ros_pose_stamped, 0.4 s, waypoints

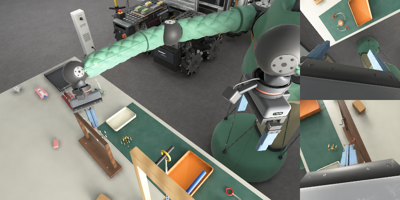R 945 343 159, -19 52 -84, 88 46 9, 1. L 481 564 363, 0 0 -100, 0 -100 0, 110. Camera 717 864 788, 1 -70 -71, -99 7 -8
right_pose: {position: {x: 0.9449, y: 0.3427, z: 0.1585}, orientation: {x: -0.487, y: -0.825, z: -0.183, w: 0.221}}
right_gripper: {position: 0.0006}
left_pose: {position: {x: 0.4808, y: 0.5639, z: 0.3633}, orientation: {x: 1.000, y: 0.000, z: -0.001, w: 0.001}}
left_gripper: {position: 0.1100}

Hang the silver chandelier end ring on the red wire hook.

right_pose: {position: {x: 0.9467, y: 0.3447, z: 0.1557}, orientation: {x: -0.488, y: -0.825, z: -0.184, w: 0.219}}
right_gripper: {position: 0.0044}
left_pose: {position: {x: 0.4810, y: 0.5632, z: 0.3636}, orientation: {x: 1.000, y: 0.000, z: 0.000, w: 0.000}}
